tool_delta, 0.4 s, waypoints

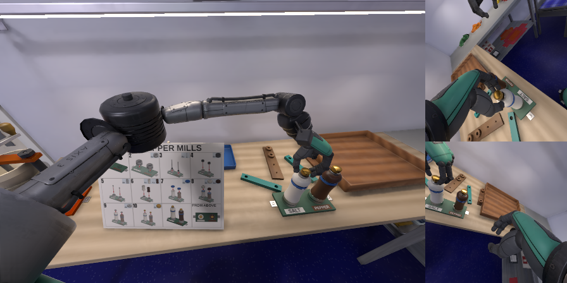R 501 239 113, 0 100 -1, 23 1 97, 28, tips 15 25 125, 24 68 125, 7 68 125, -10 40 66, -22 39 60. L 271 329 286, 0 100 -1, -98 0 18, 28, tips 15 -25 125, 24 -68 125, 6 -68 125, -10 -40 60, -22 -39 55. Base. Camera 509, -1 60 80, 100 2 0

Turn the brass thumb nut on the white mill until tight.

R500500500500500500499t499501499m500501500r500500500l500501499 L502498499500501420501t500500500i500501500m500499500r500500504l500500503 B500499500
